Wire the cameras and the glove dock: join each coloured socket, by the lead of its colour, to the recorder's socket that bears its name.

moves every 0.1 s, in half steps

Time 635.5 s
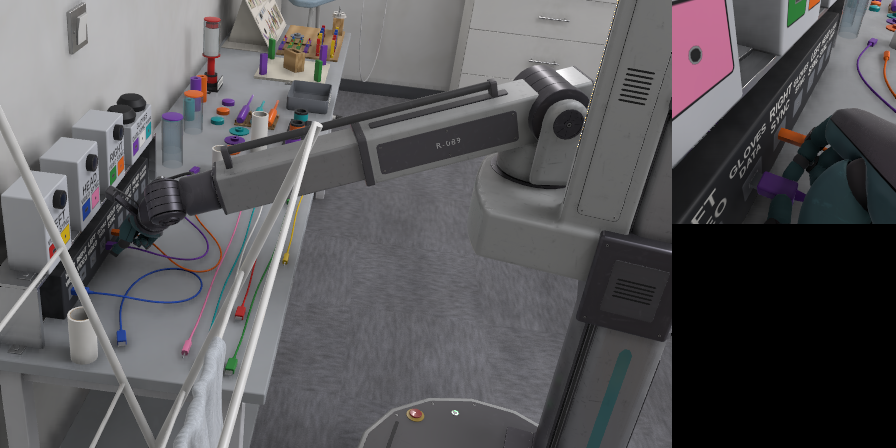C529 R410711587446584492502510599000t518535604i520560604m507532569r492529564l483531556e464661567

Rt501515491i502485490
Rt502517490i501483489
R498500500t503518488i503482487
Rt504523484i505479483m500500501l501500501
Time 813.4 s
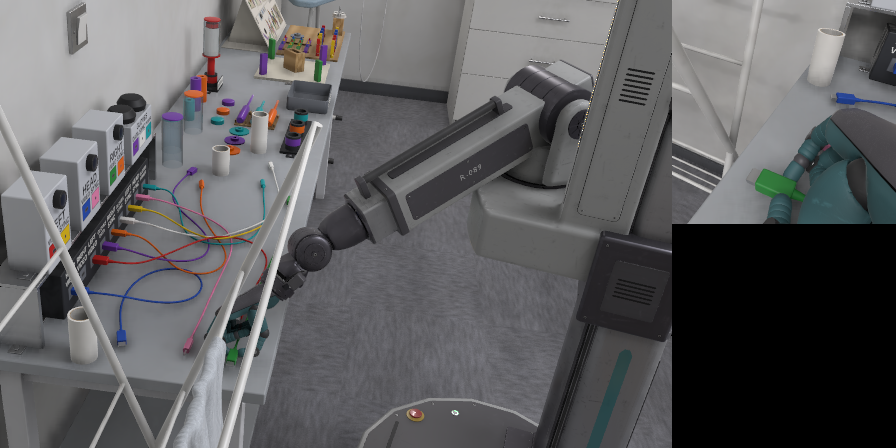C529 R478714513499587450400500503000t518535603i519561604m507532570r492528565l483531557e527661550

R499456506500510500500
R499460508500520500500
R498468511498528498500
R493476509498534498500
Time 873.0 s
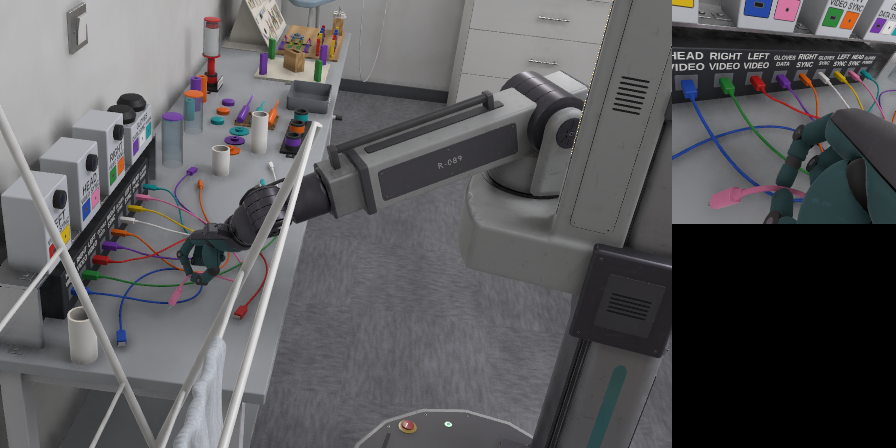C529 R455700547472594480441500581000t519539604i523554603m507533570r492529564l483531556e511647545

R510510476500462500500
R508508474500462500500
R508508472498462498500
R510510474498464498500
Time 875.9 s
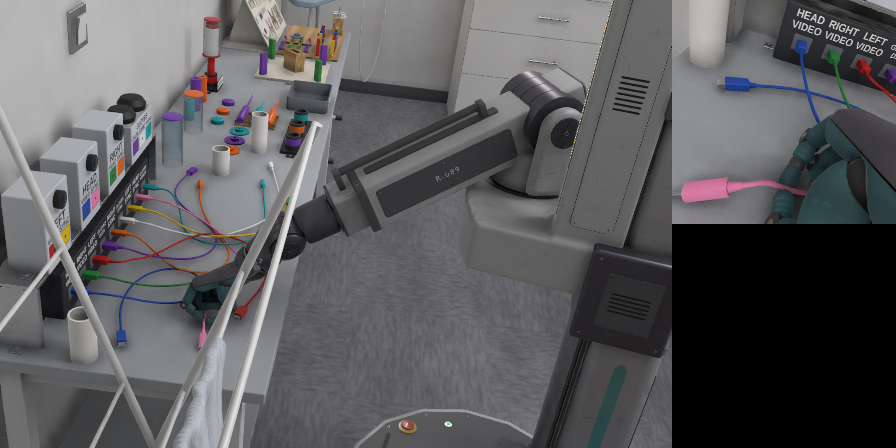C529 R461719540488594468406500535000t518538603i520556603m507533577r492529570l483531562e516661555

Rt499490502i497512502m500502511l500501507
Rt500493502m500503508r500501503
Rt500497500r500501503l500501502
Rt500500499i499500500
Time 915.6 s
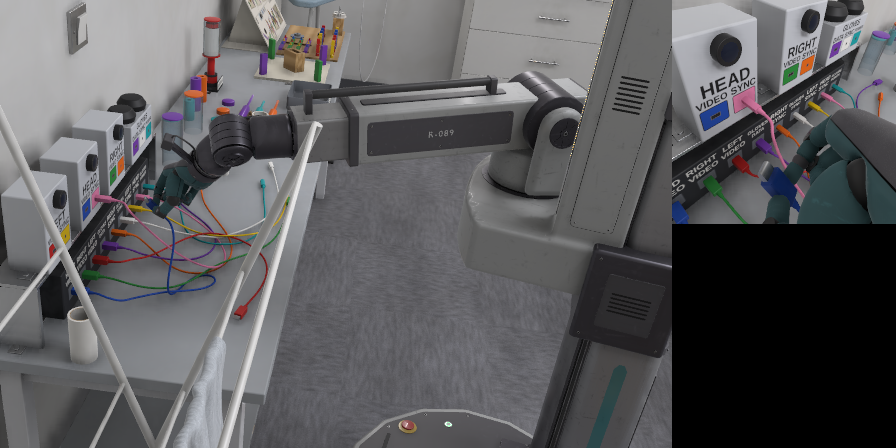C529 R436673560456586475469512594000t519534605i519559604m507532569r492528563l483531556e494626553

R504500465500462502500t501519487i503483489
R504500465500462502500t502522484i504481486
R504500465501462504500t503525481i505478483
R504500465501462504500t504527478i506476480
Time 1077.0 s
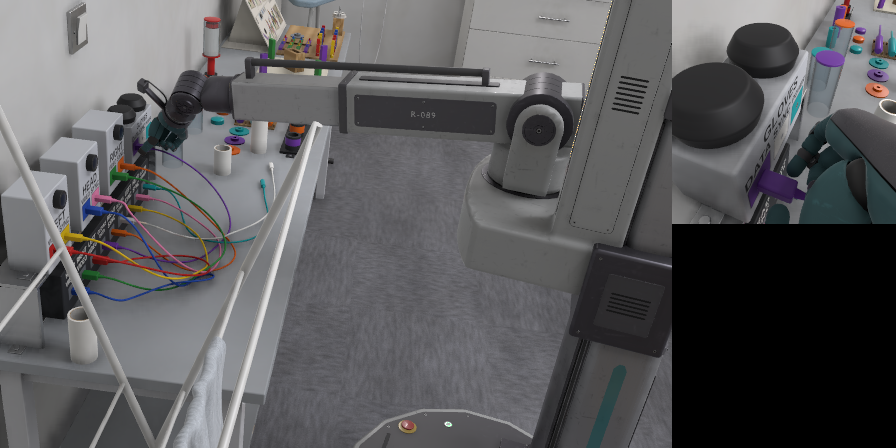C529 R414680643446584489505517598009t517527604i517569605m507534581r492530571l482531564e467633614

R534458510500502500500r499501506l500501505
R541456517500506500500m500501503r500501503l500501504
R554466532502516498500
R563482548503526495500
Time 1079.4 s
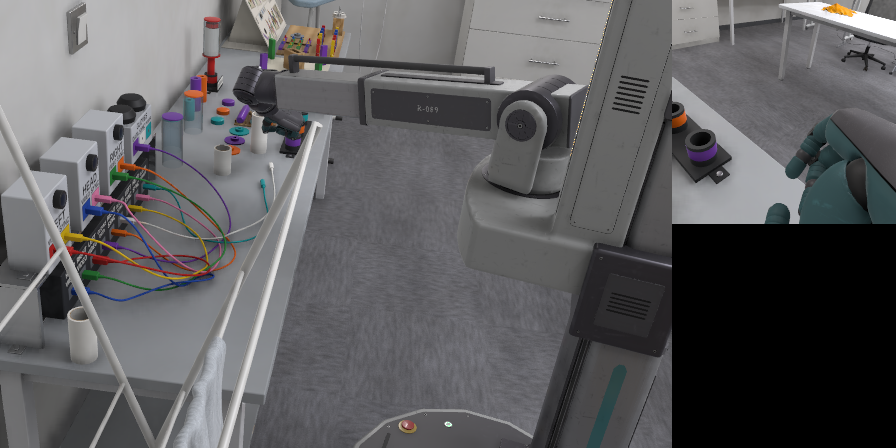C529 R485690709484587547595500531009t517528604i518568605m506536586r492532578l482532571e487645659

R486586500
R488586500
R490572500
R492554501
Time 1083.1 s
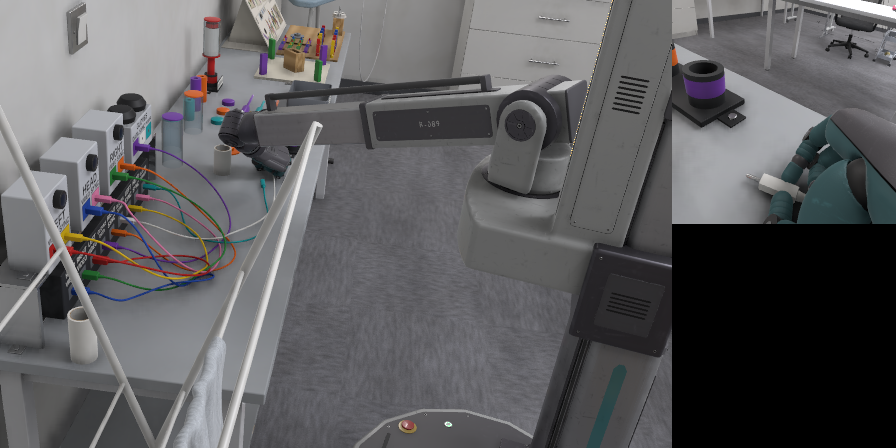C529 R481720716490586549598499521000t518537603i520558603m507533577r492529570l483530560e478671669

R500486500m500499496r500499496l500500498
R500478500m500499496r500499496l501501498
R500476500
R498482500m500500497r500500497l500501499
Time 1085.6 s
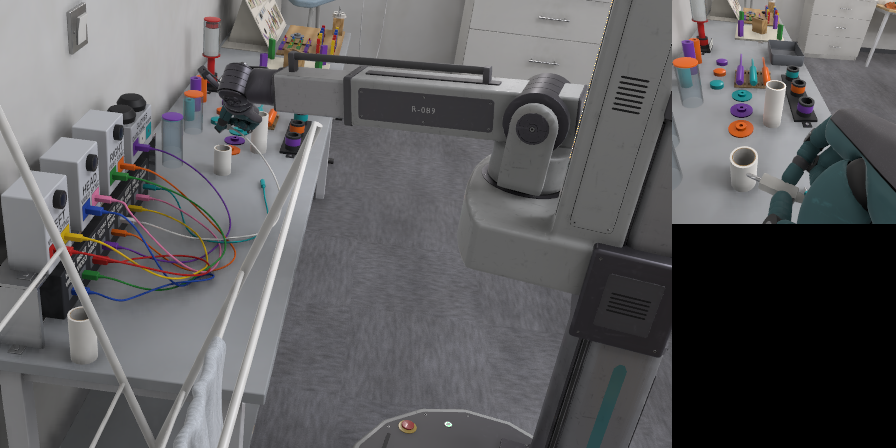C529 R453675671457587524550501587000t519537603i519558603m507533570r492529564l483531556e487631625

R455476449488466504500t501510494i503489493
R454484455485466505500t501511492i503487492
R453488459481468505500t501513491i503486491
R451492464477470506500
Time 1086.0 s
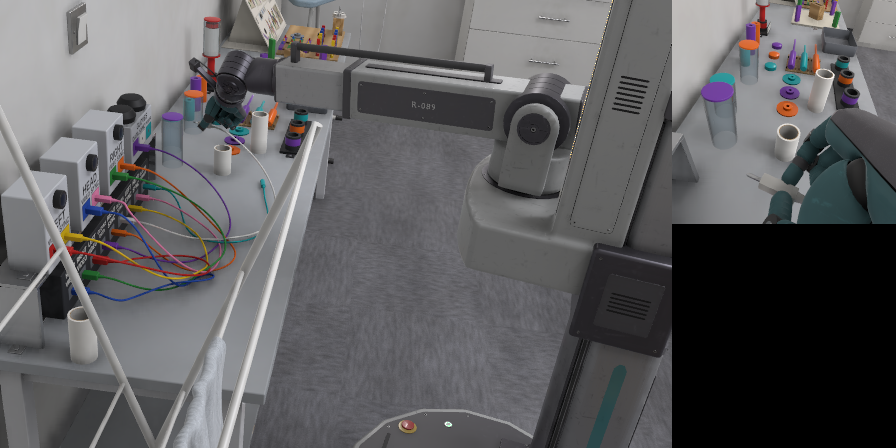C529 R444672661451587506530511595000t519537604i519557603m507533570r492529564l483531556e487625622

R450496468474472504500i503487491
R447502474476476504500
R442514481483480505500
R441528490488486504500
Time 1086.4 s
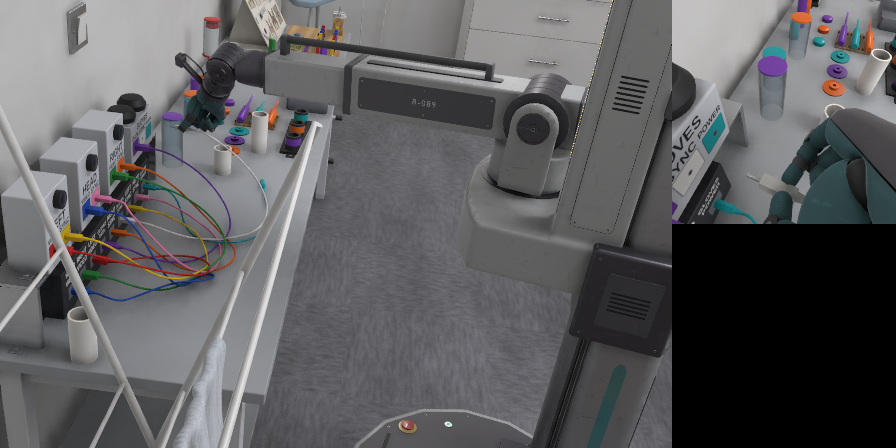C529 R431673654449584482511527596000t518537604i519557603m507533570r492529564l483531556e481623626

R445538499492494501500
R450538504
R456536505
R470526503t501511492i502489493
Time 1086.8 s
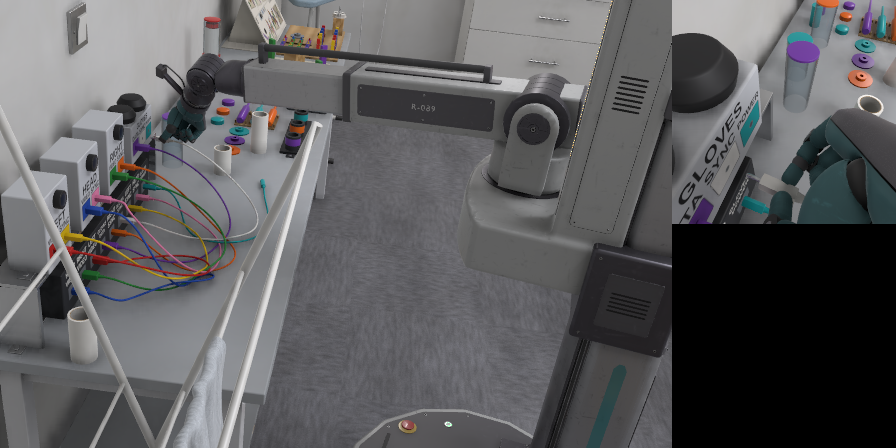C529 R421681654450584479510529595000t518537604i519557603m507533570r492529564l483531556e471629628

R486512502t501507495i502493496
Rt500504496i500495497
hold
hold
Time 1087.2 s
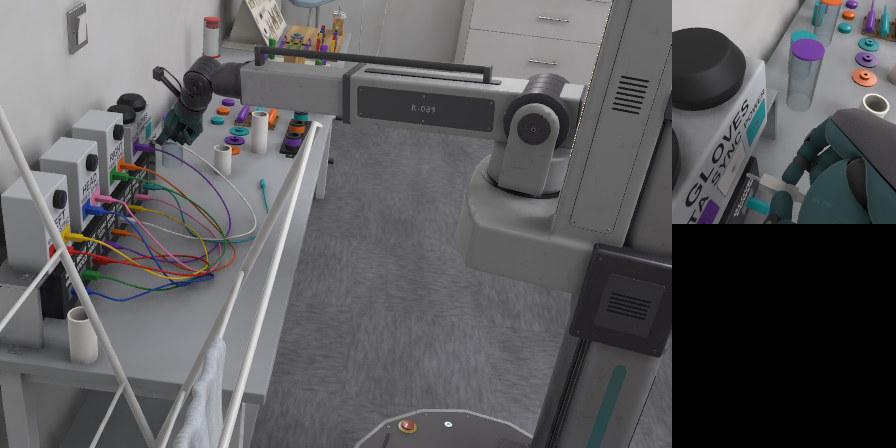C529 R420682654449584479510529595000t518537603i519558603m507533570r492529564l483531556e469631628

hold
hold
hold
hold
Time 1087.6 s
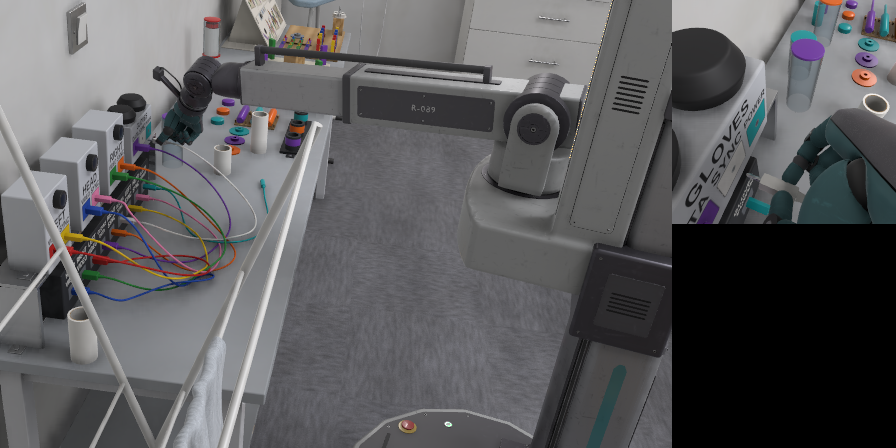C529 R420682654449584479510529595000t518537603i519558603m507533570r492529564l483531556e470631628

hold
R492496503500494500500
R485494505500492500500
R485496505500494498500
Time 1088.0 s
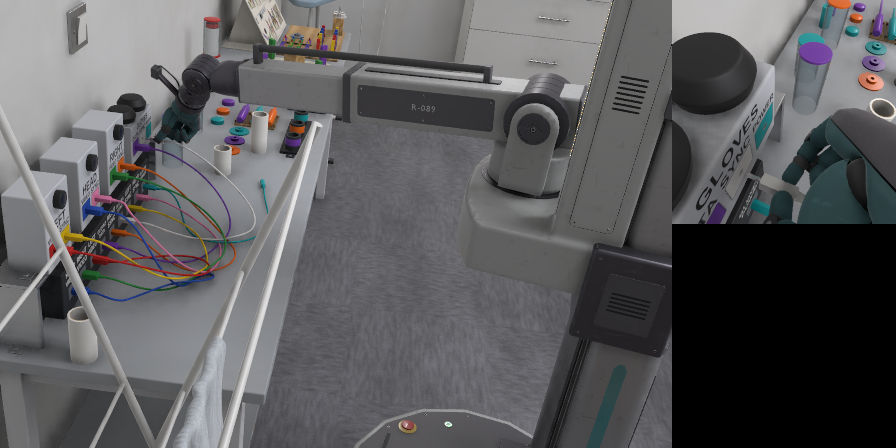C529 R419681655450584478507529595000t518537603i519558603m507533570r492529564l483531556e469630629

R488498502
R492500501
R492500501
hold
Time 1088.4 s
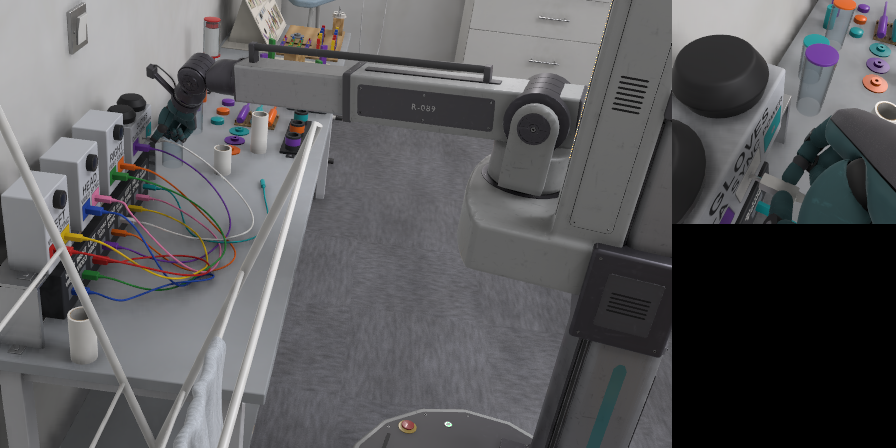C529 R417681655451584477506529595000t518537603i519558603m507533570r492529564l483531556e466630630

hold
hold
R496502503501498504500
R492502503501498506500
R490502502
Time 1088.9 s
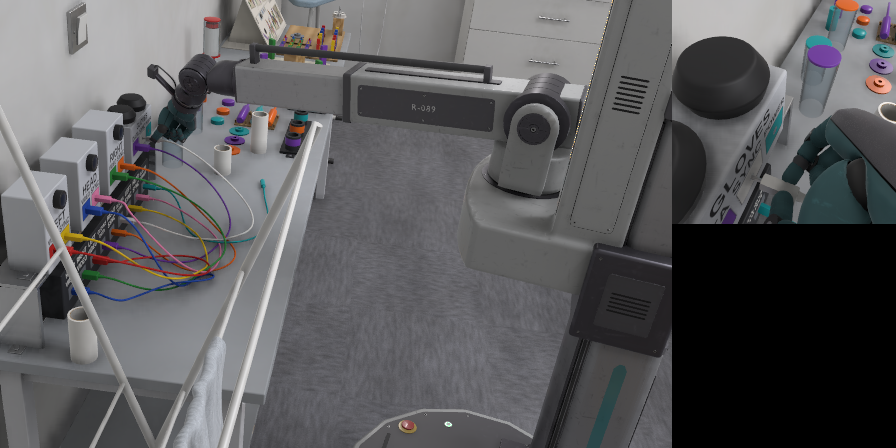C529 R416681655449583477505529596000t518537603i519558603m507533570r492529564l483531556e467631630

R488500500t501505496i502492496
R490500500t501507496i502491495
Rt501508494i502489493
Rt502510493i502488492
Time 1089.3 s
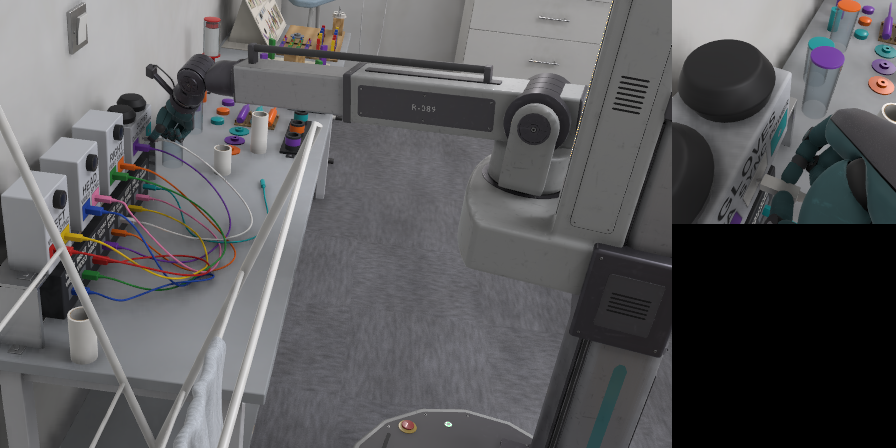C529 R415681655449583477505529596000t518537603i520558603m507533570r492529564l483531556e466631630

Rt502512492i502487491
Ri502486492
hold
Ri503487493
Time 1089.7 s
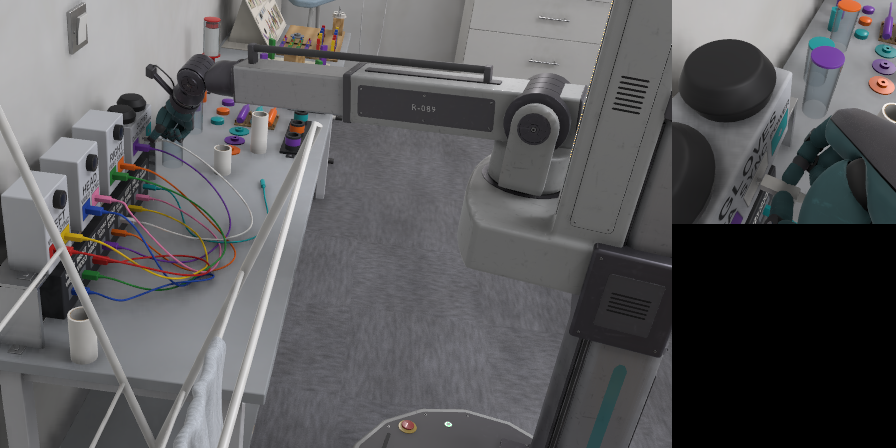C529 R415681655449583477505529596000t518537603i519557603m507533570r492529564l483531556e466631630

R492502501t503518487i504483488
R486502500t503519486i504482487
R482502501t504522484i505480485
R480502501
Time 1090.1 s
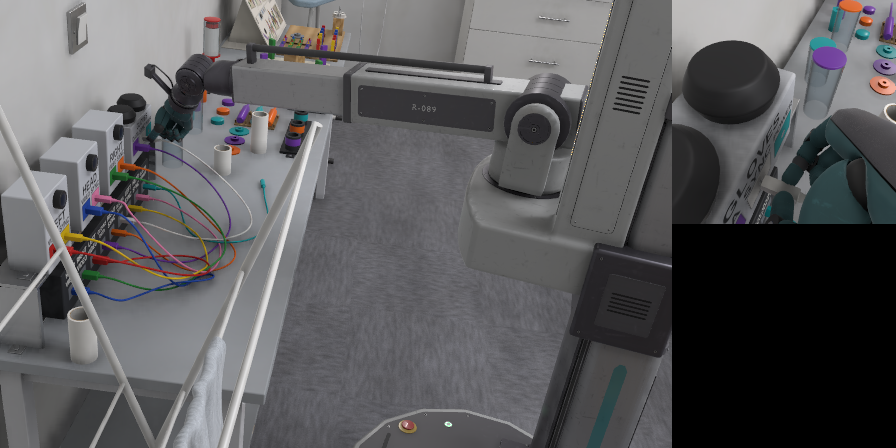C529 R414681655449583477505529596000t517538604i519557603m507533570r492529564l483531556e465631630

R482502501
Rt504521484i505479484
hold
hold
R482502499
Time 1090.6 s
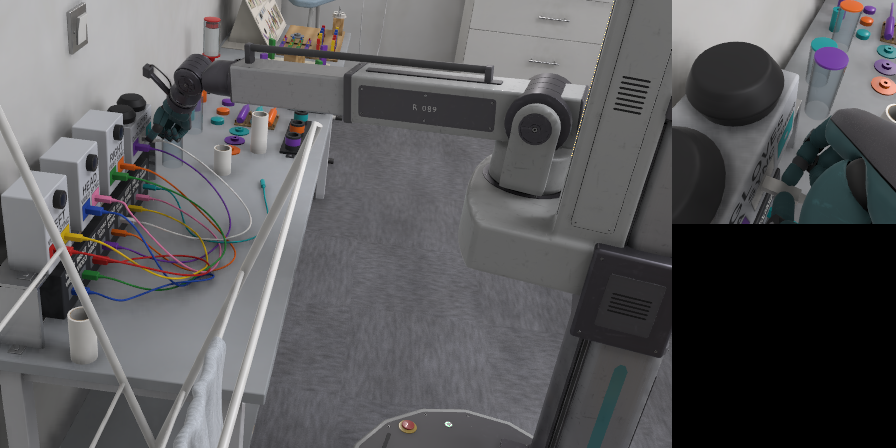C529 R413681655449583477505529596000t517538604i519557603m507533570r492529564l483531556e464631630

R478502500
R478502500
hold
hold
R488502500t503512493i503488492r500500499
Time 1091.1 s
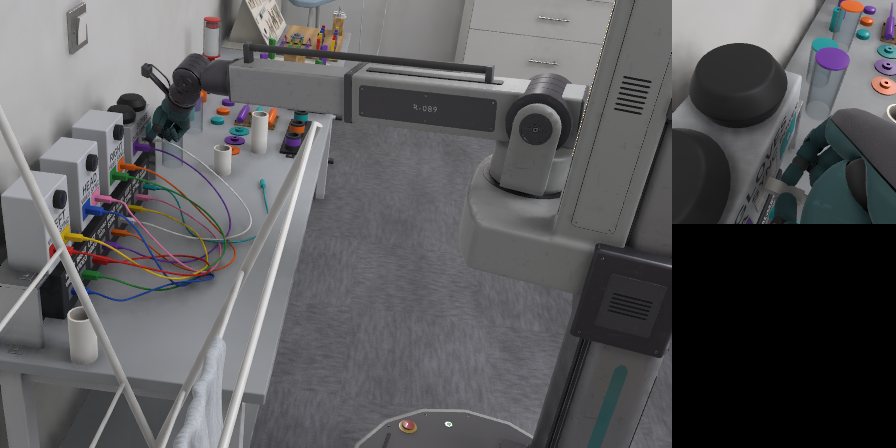C529 R413681655449583478505529596000t515538603i519557603m507533570r492529564l483531556e463631631

R494502501t501500500i500499500r500500499
R498502500t500499500i500501500r499500500
R500502500r499500500
R500504500t500499500i500501500r500500499
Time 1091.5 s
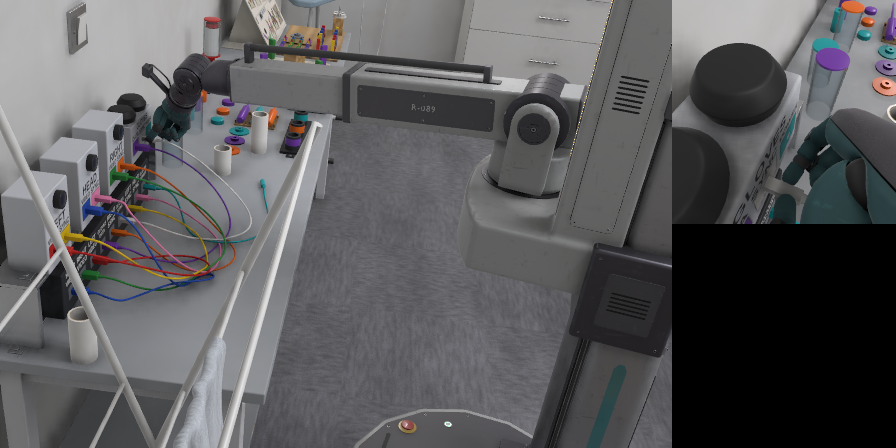C529 R413681655449583477505529596000t515537604i519559604m507533570r492529564l483531556e464631630

Rt500498500r500500499
Rt500494501i499505501m500500501r500500501l500500501
Rt501491501i499508501m500502505r499501505l500500502
Rt502493501i499507502m500501510l500500508
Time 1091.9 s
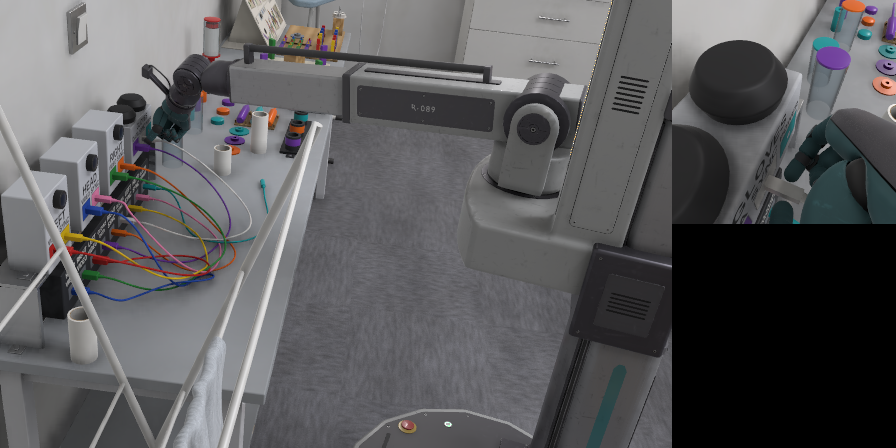C529 R413681655449583477504529596002t515531604i518564604m507533571r492529566l483531557e464631630

R500498502t502497500i499503501m500502512l500499508
R509488505t502500499m500501507r500502508l499501509
R519472507t501501499i500499499m500502505r500502507l499501505
R530460511t500501500i500499500m500501503r500500504l500501504
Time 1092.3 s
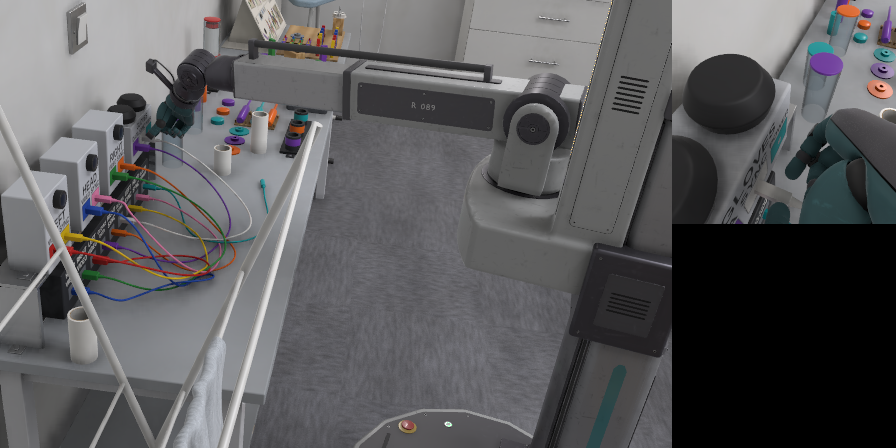C529 R416677656449583477504529596008t518528604i518567605m507535583r492531576l482531567e466628631

R539456514500504500500t500501500i500499500r500501503l500501504
R550464518502514498500m499501503
R560478520505524495500
R566492521507530495500m500501502
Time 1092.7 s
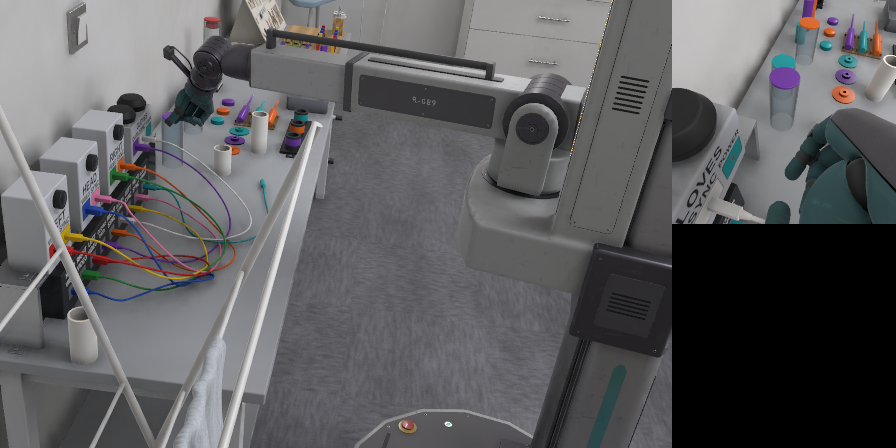C529 R425671659448584483514527595007t517529604i518566605m506536585r492532578l482532570e474622631

R567498523507534495500
R565502524507536495500
R562504522509536492500
R562506522509536492500
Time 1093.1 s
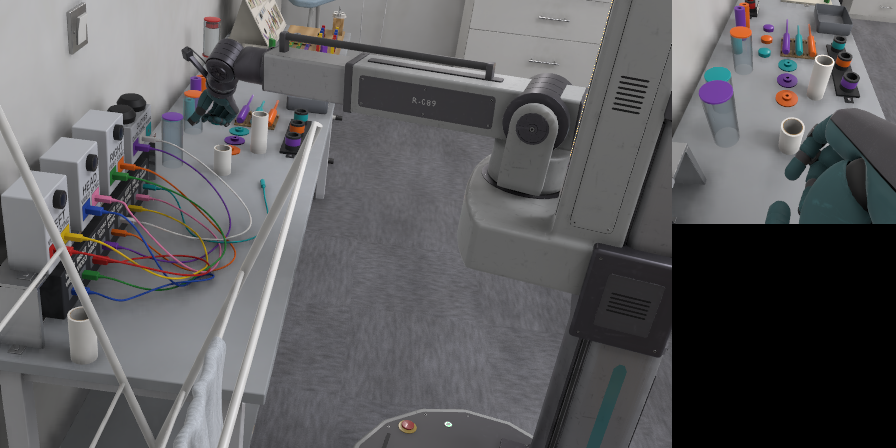C529 R440671665449586501538521590007t517529604i518566605m507536586r492532578l482532570e480622628

R562506522507536493500
R563504524507536493500
R563504524509536492500
R562504522509536494500
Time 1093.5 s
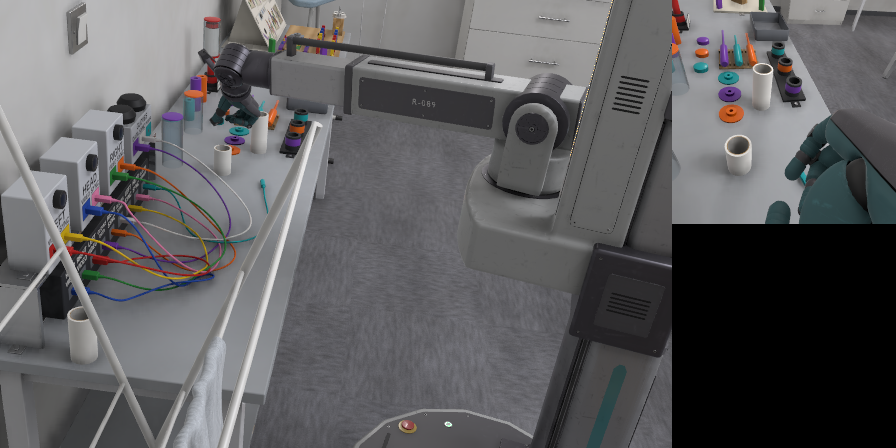C529 R455672670457588521564513576007t517529604i518566605m507536586r492532578l482532570e484624627

R562504522507536495500
R563506524507536493500
R561506524509538492500
R561506524509538492500
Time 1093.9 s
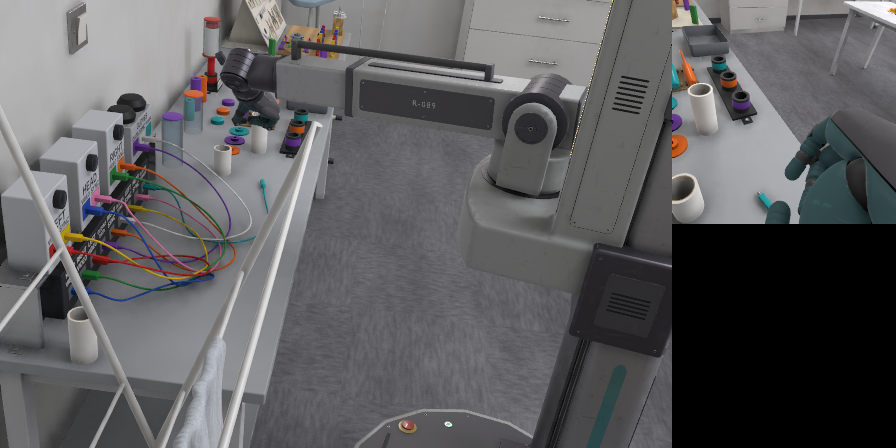C529 R468672675466588534580508560007t517529604i518566605m507536586r492532578l482532570e487626629

R561508524507536493500
R557524523507534493500
R546546521507532495500
R529568517505522495500
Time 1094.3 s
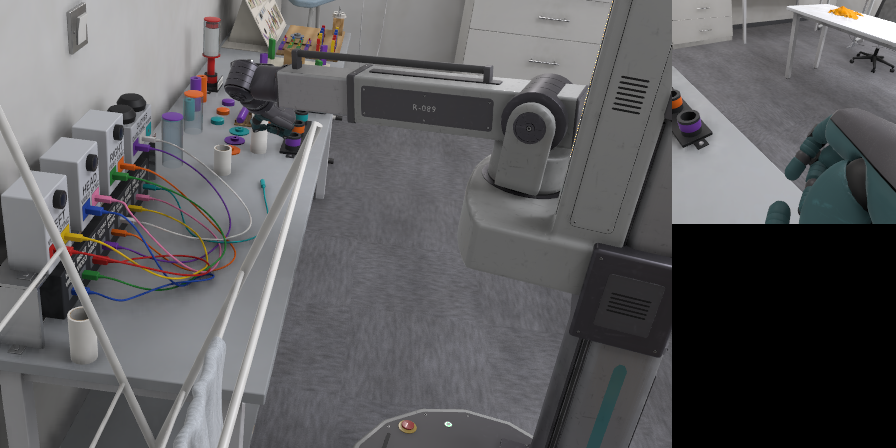C529 R481679680481587546593501536007t517529604i518566605m507536586r492532578l482532570e488632633

R510582511502512498500
R497586505500506498500
R490588502
R488588502
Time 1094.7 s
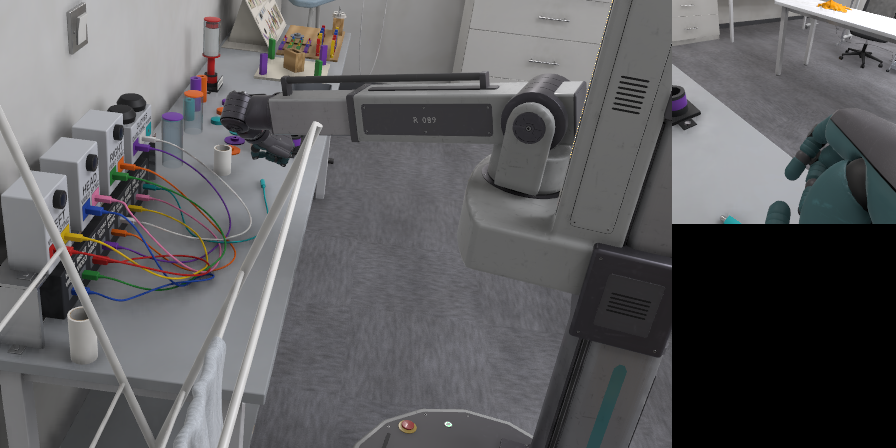C529 R481695681484586547594500533007t517529604i518566605m507536586r492532578l482532570e486648635

R490586502
R490576502
R492560499
R494536501
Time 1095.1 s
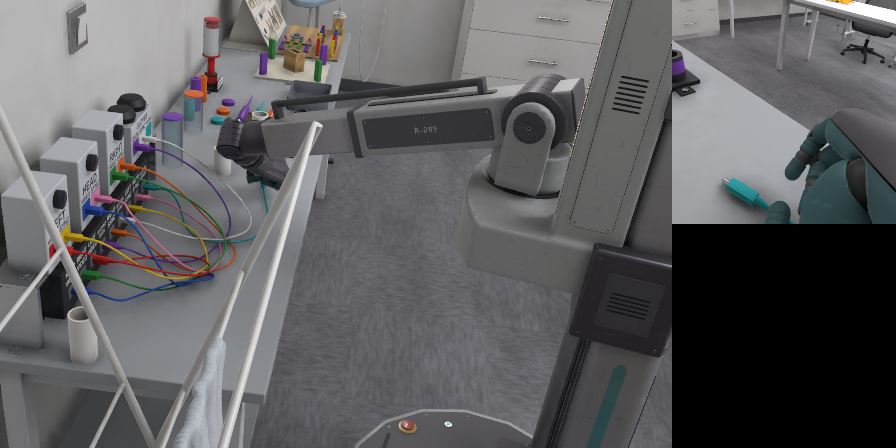C529 R479712682484586548594500533007t517529604i518566605m507536586r492532578l482532570e483662635

R498514500
hold
hold
R497504517i500499500
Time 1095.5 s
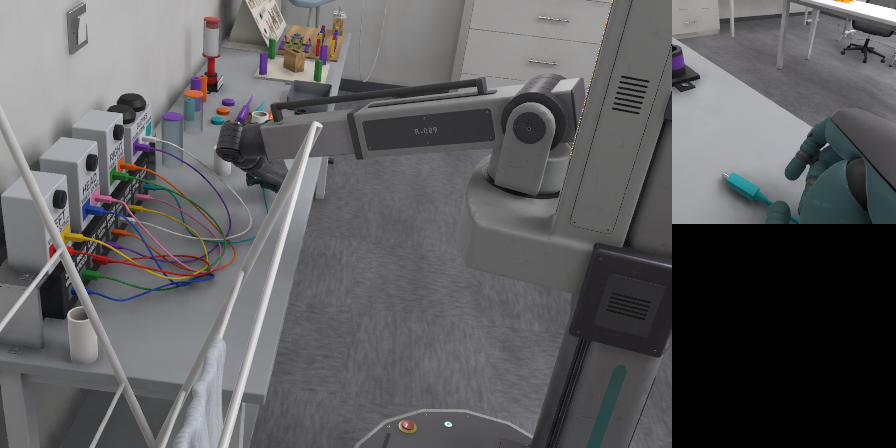C529 R479713681484587547594500533007t517529604i518566605m507536586r492532578l482532570e483664635

R493510532t500501500
R492514536
R491516532
R494516523
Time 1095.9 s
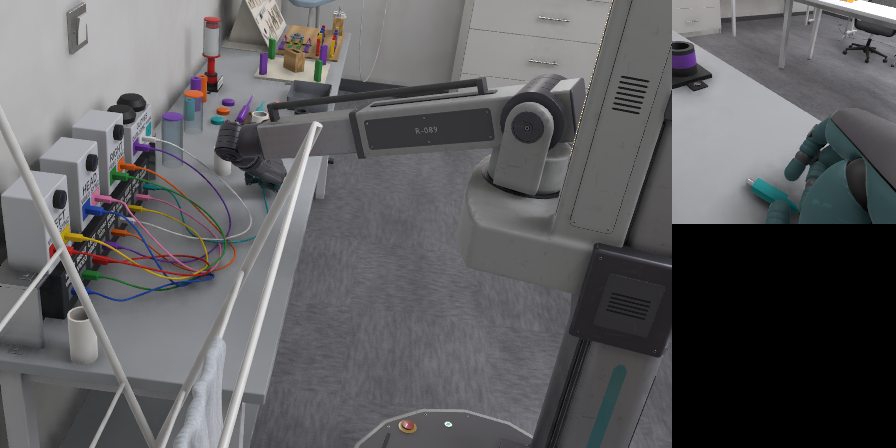C529 R477717689484587547594500533006t518530604i518566605m507536586r492532578l482532570e481666641

R498518512
R499518506
R499516504
R498510502
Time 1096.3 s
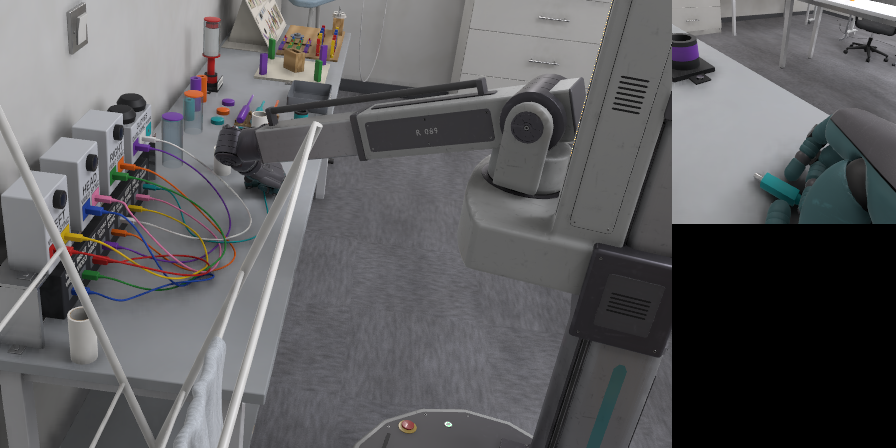C529 R477720690484587547594500533006t518530604i518565605m507536586r492532578l482532570e481669643

hold
R498504500
hold
Rt500501500i500498500
R498502500t500504500i501495499
hold
Rt500504500i501496499
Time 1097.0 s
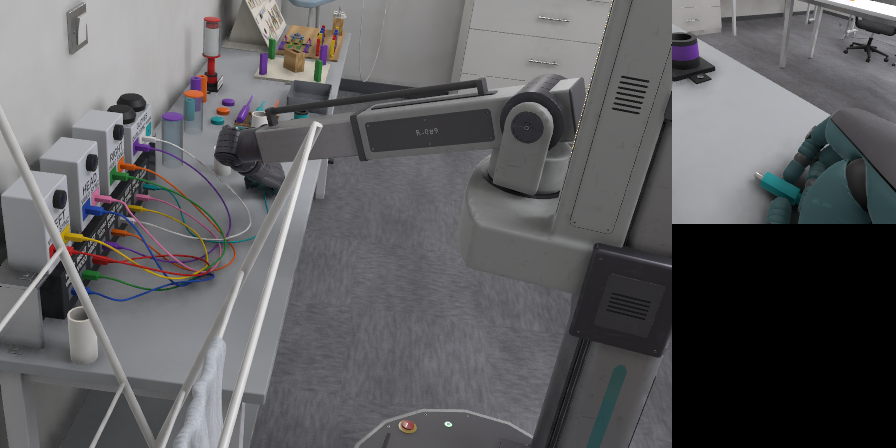C529 R477720690484587547594500533001t518533604i519561604m507536586r492532578l482532570e480670643

R500500500i501496499
Ri500496499
Rt500498500i499500500
Rt500504497i500495497m500499498r500499498l501500499
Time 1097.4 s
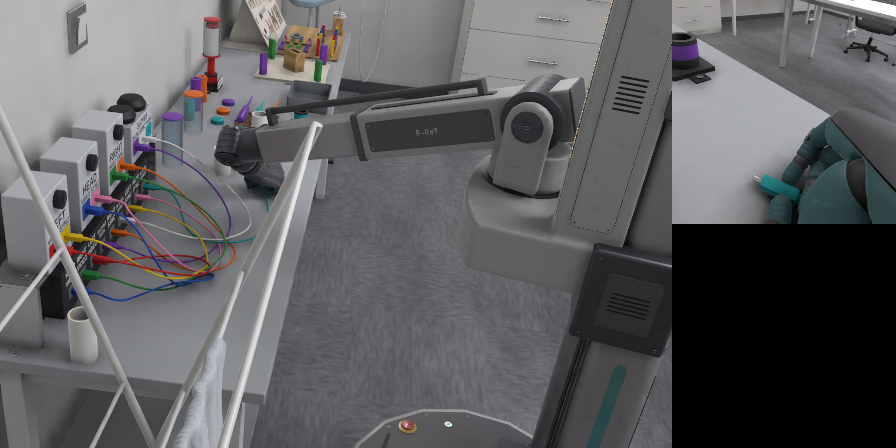C529 R477720690484587547594500533000t518534604i519559604m507536586r492532578l482532570e481670643

Rt501511493i502490493m500498496r500499496l501499496
Rt502516491i503486491m500498496l502499496
Rm500498496r500499496l502499496
Rt502516491i503486491m500498496r500499496l501500496
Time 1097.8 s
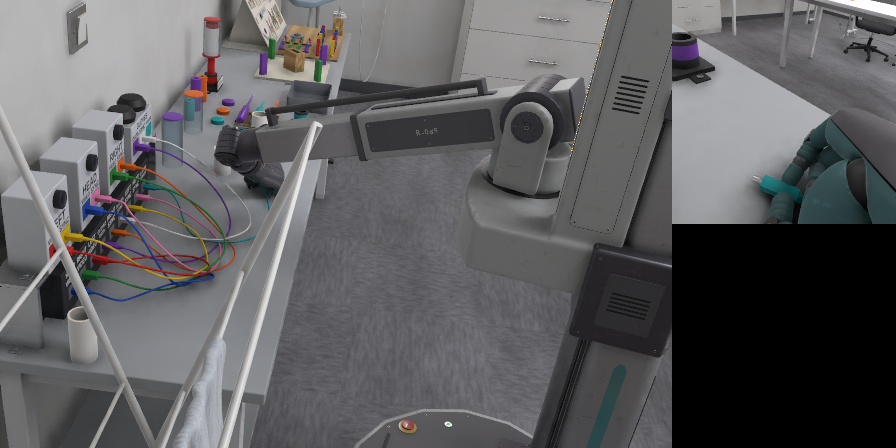C529 R477720690484587547594500533000t518536603i519556602m507535583r492531575l483531566e481670643

Ri503486492m500499496r500499496l501499496
Ri503486491m500499496r500499496l501499496
R500492502m500499496r500499496l501500496
R500482502t502516489m500499496r500499496
